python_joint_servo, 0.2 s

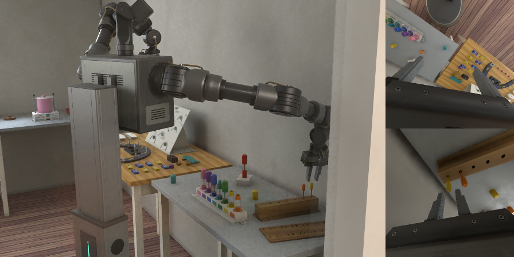R joints 73 59 -92 61 -60 14 39, 552 -539 140, 17 24 -96, -81 58 0, 25. L joints 136 28 -93 138 -69 41 -154, 331 159 501, 0 0 -100, 0 100 0, 110. Torso joints 924. Base. Camera -1040 -1374 734, 71 67 -21, 68 -73 -2
right.servo_j([1.268, 1.023, -1.610, 1.062, -1.048, 0.243, 0.688])
right.gripper.move(0.025)
left.servo_j([2.380, 0.489, -1.630, 2.403, -1.206, 0.709, -2.684])
left.gripper.move(0.110)
torso.move(0.924)
base.move(0.000, 0.000, 0.000)

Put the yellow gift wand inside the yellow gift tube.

right.servo_j([1.243, 1.012, -1.610, 1.045, -1.025, 0.245, 0.682])
